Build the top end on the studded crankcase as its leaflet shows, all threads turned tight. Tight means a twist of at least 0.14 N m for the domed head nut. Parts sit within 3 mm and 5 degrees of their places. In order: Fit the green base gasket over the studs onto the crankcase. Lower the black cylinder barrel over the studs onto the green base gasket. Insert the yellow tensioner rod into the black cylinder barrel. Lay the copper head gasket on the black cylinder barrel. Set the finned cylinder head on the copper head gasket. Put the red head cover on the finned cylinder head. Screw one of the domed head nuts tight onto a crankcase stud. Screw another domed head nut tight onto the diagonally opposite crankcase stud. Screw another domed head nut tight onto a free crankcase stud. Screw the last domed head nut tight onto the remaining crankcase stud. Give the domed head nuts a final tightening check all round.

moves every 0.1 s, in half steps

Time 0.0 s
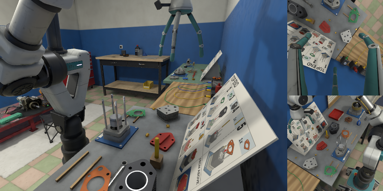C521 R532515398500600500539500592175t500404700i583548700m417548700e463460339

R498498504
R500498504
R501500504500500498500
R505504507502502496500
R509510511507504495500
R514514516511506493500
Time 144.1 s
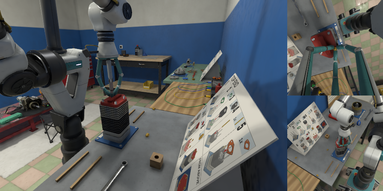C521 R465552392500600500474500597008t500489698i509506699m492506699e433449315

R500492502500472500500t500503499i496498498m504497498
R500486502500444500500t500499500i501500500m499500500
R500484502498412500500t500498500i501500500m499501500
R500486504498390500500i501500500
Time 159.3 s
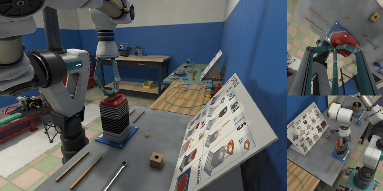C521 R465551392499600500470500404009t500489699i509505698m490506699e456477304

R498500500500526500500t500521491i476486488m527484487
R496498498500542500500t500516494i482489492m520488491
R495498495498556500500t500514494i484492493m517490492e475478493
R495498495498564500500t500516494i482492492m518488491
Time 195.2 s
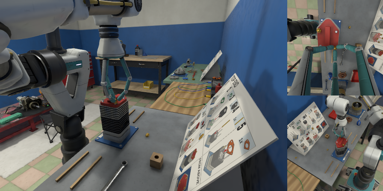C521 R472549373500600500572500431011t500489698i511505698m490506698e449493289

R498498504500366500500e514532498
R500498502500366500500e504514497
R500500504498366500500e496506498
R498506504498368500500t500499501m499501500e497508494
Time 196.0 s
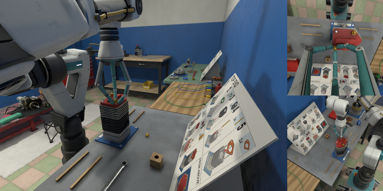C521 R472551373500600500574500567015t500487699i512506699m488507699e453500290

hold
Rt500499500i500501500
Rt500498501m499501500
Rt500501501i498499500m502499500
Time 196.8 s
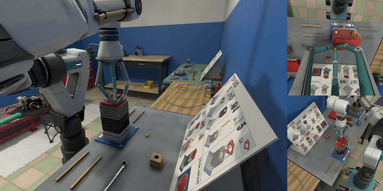C521 R472551373500600500580500560011t500488700i510505699m490506700e453500290

R500498504500592500500t500512495i484492493m515490493e479474491
R498498502500616500500t500513495i483492493m516490493
R498498502500628500500e468460494
R500498502500632500500
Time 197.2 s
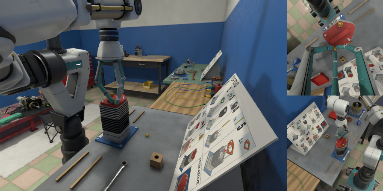C521 R472551373500600500600500492008t500490698i509505699m491506699e450494289

R500498502500634500500i484491493e468462494
R500498502500634500500
R500498502500634500500e468460498
R498498504500634500500
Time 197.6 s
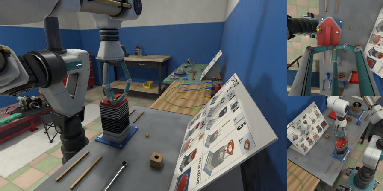C521 R472551373499600500560500420008t500490699i509505699m491505699e445486289

R498498504500634498500
R498498502500634498500e469464504
R500498502500634500500
R500498502500634500500e467458506
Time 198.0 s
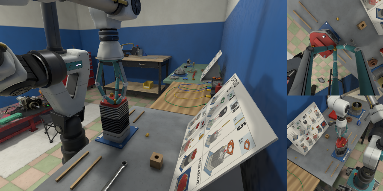C521 R472551373500600500490500400008t500490698i509505699m491505699e440479290

R500498502500634500500
R498498504500634500500e467456510
R498498504500634500500
R500498504500634500500
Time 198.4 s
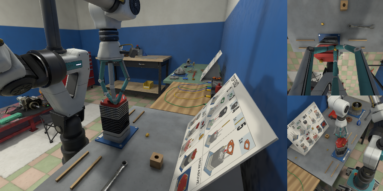C521 R472551373500600500413500450003t500492698i507503698m494505698e435470293

R500498502500634500500e466458516
R500498502500634500500
R498498502498634500500
R498498502498634500500e465454526
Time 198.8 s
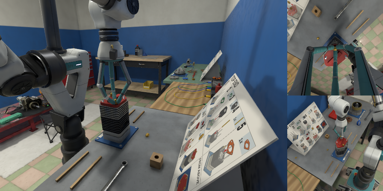C521 R472551373500600500405500532006t500491698i508504698m492506699e430462297

R500498502500632500500e474468519
R498498502500630500500t500512496m515490493e485490504
R498498502500620500500e494502497
R500498502500602500500e497502496
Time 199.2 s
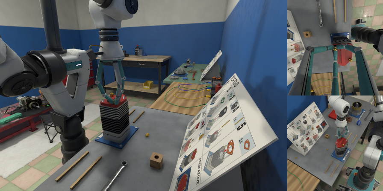C521 R472551373500600500449500586007t500490698i509504698m492506699e426458300

R498498504500564500500
R498498504500530500500
hold
hold
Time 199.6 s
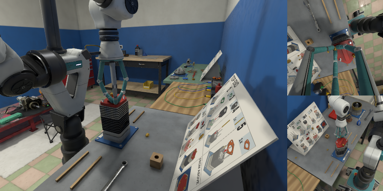C521 R472551373500600500476500597004t500491698i508503698m493505698e426457300

hold
R498494502500472500500t500506498i492497497m507495497
R500488502500440500500t500499500i501500500m500501500
R500486502500406500500t500499500i502501500m499501500
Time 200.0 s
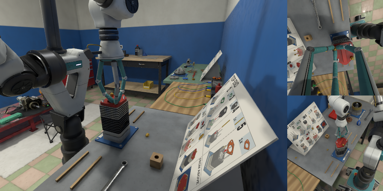C521 R472550373500600500454500589007t500490698i509505698m491506699e427459298

R500486504500384500500t500498500i502500500
R500490504498370500500t500499500i501500500m500501500e527546473
R500494504498366500500e527546475
R500498504500366500500t500499500m500500499
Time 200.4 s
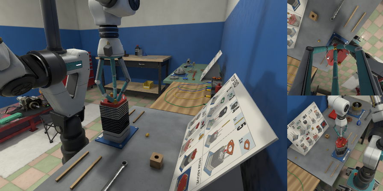C521 R472549373500600500404500528010t500489698i510505698m490507699e433467294

R498498504500366500500i501500500m499500500e527550475
R498500502500366500500t500498500i502501500m498501500
R498498502500366500500t500498501i502502501m497501501e523546481
R500500504500366500500t500498501i502502501
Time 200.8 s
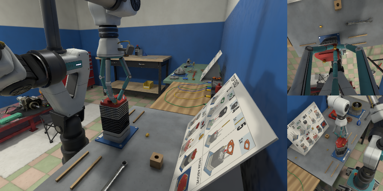C521 R472549373500600500410500456014t500487699i512506699m489507699e438475291

R500498504500364500500t500498501m498500501
R500498504500364500500e524546489
R498498504500366500500
R498498502500366500500
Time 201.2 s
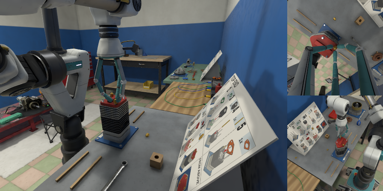C521 R472549373500600500485500401017t500485700i513507699m487507700e443483290

R500498502500366500500e521546491
R500498502500366500500
R500498504500366500500
R498500504500366500500e521546496
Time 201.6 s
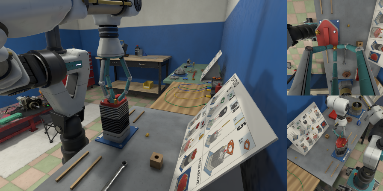C521 R472549373500600500556500417017t500485700i513507699m487507700e448491289

R500500504500364500500
R500498502498364500500e514530500
R500496504500366500500e506514499
R498500504500366500500e495508493
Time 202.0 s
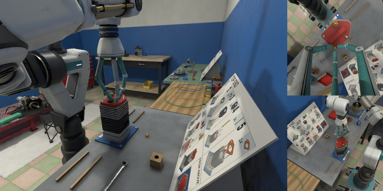C521 R472549373500600500600500498017t500485700i513507699m487507700e452496290

R498508504500368500500e495508493
R500510502500380500500e502518496
R498512504500398500500e505526495
R498508504500434500500e505526495
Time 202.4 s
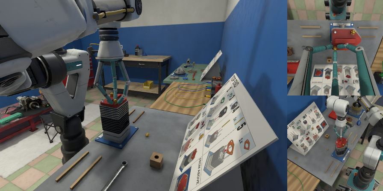C521 R472551373500600500577500564017t500485700i513507699m487507700e453499289

R500502502
hold
hold
hold
R500498504498504500500t500505500i496498500m505497500
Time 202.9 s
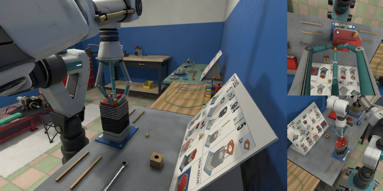C521 R472551373500600500572500570017t500485700i513507699m487507700e453500289

R498498504498512500500
R500498504500534500500t500505500i496498500
R498498502500562500500t500503498i496498498m505497497
R498498502500592500500t500508496i489494495m511493494e477474489
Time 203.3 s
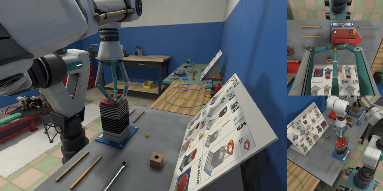C521 R472551373500600500584500555011t500488700i511506700m490506700e453499289

R500498504500616500500t500513494i483491492m517490492
R500498504500628498500t500508497i488494495m511493495
R500496504500632498500e469462492
R500496502500634500500t500508497i488494495m512492495
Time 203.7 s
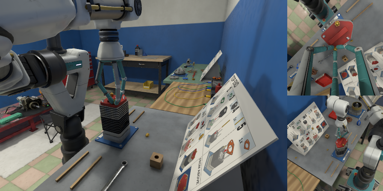C521 R472552373500600500600500492008t500490698i510505699m491506699e449492289

R500496504500634500500t500509497i487493495m512493495e468458496
R500498504500634500500t500510496i487493494m513492494
R498498504500634498500
R500498504500634498500e470464500
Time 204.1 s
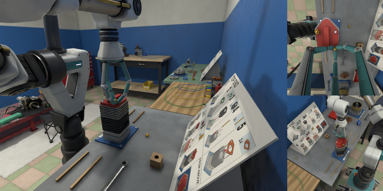C521 R472551373500600500551500414005t500491698i508504698m493505698e444485290

R500498502500634500500i485493494
R500498504500634500500e466458502
R500498502500634500500
R500498502500634500500e467458508
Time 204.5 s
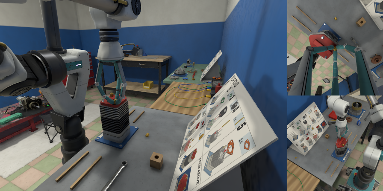C521 R472551373500600500470500405007t500490698i509505698m492505698e439476291

R500498502500634500500
R500498502500634500500e465458510
R500498504500634500500
R498498504498634500500
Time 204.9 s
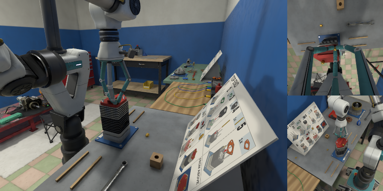C521 R472551373500600500408500460004t500492697i507504698m493505698e434468294

R498498504498634500500e466456518
R498498502500632500500
R498498502500632500500e461454523
R498498502500634500500e474470515
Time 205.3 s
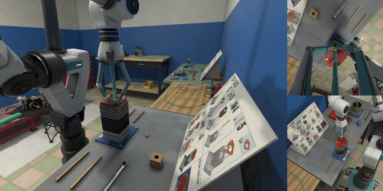C521 R472551373500600500409500541006t500490698i508504698m492506698e428460298

R500498502498632500500e483480510
R500500502500620500500e494500499
R500500502500600500500e499506494
R498498502500564500500t500509497i487493495m512491495
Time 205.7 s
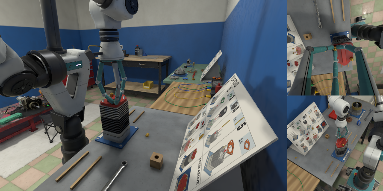C521 R472551373500600500463500593008t500490698i509505698m492506698e426458300

Rt500508498i489494496m511492496
Rt500505499i492496497m508494497
R498498504498502500500
Rt500506498m509494496
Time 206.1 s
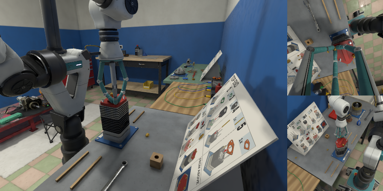C521 R472551373500600500475500597003t500492698i507503698m493505698e426457300

hold
R500498502500494500500t500505498i494497498m507495497
R500494502500472500500t500502499i497499499m503498499
R500488502500442500500t500499500i501500500m499500500
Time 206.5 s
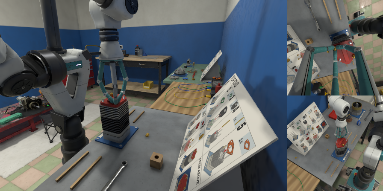C521 R472551373500600500470500595005t500491698i508504698m493505698e427458300

R500486502500408500500t500499500i501500500m499501500
R500488504500384500500t500497500i502501500m498501500
R500492504500372500500t500498500m499501500
R500496504500366500500e527550473
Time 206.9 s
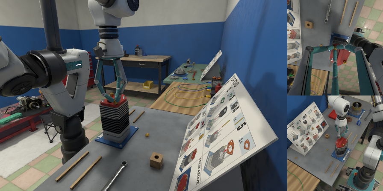C521 R472549373500600500418500557009t500489698i509505698m490506698e432465295

R500498502500366500500
R498498502500366500500
R498498504500366500500e526546483
R498498504500366500500t500499501i501501500m499501500
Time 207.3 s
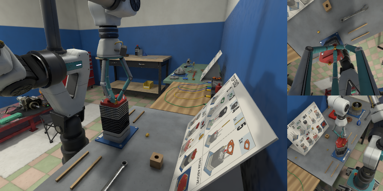C521 R472549373500600500403500476010t500489698i510505698m490506698e437474292

R500498504500366500500t500498501i502501500m498501500
R500498504500364500500t500497501i503502501m497501501e526546489
R500500502498364500500
R498498504500366500500
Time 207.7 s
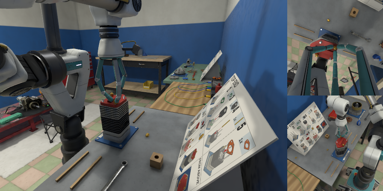C521 R472549373500600500455500411016t500486699i512507699m488507699e442481290

R498498504500366500500e522546489
R500498502500366500500
R500498502500366500500
R498500504500366500500e519544494
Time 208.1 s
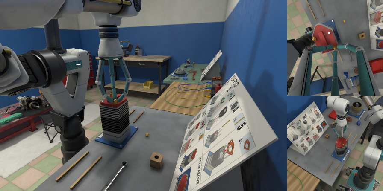C521 R472549373500600500537500407016t500485699i513507699m487507699e447490289

R500500504500366500500
R500498504500364500500
R500496504500364500500e514534498
R498498504500366500500e502514496
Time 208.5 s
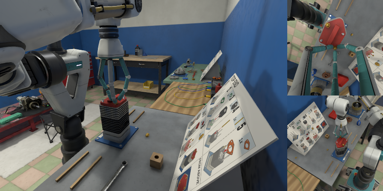C521 R472549373500600500594500467016t500485699i513507699m487507699e452497290

R498502502498366500500e495502495
R498508502498368500500e497510494
R500510502500380500500e501520494
R500510504500398500500e505526495
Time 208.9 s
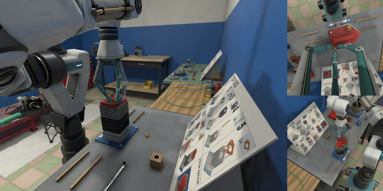C521 R472551373500600500589500546016t500485699i513507699m487507699e452498289

R498506504500434500500e505526495
hold
hold
hold
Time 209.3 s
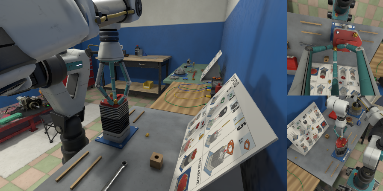C521 R472552373500600500572500570016t500485699i513507699m487507699e453501289

hold
R500498504
Rt500501500i498499500m502499500
R500498504500504500500t500503500i496498500m504498500
R498498502500512500500
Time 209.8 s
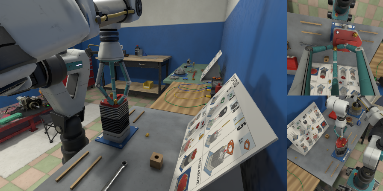C521 R472551373500600500572500569013t500487699i511506699m489506699e453501290

R498498502500534500500t500503500i497498500m503498500
R498498502500562500500t500501500i497498499m504498499
R500498504500592500500t500507498i490494496m511494496e477472491
R500498504500616500500t500512496i483491493m517490493
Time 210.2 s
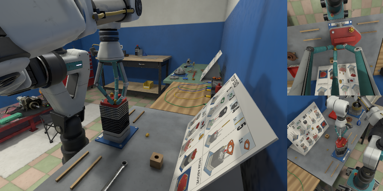C521 R472551373500600500591500541007t500489699i508504699m492505699e452498289

R500498504500628500500t500513495i483491493m517490492
R498498504500632500500e469462492
R500498504500634500500m515489493
R498498504500634500500m514490493
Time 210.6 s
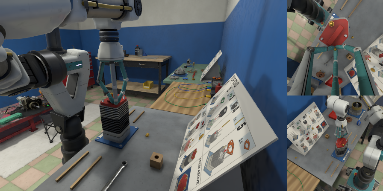C521 R472552373500600500592500461003t500492698i508502698m495505698e447490289

R500496504500634500500e470462498
R500498504500634500500
R500498504500634500500e468460500
R500498504500634500500
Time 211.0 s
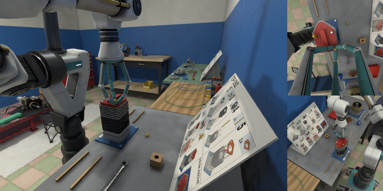C521 R472552373500600500542500409005t500491698i509503699m494506699e443483290

R500498502500634500500e467460504
R500498502498634500500
R500498502498634500500i481493493m515487493
R500498502500634500500e467460510
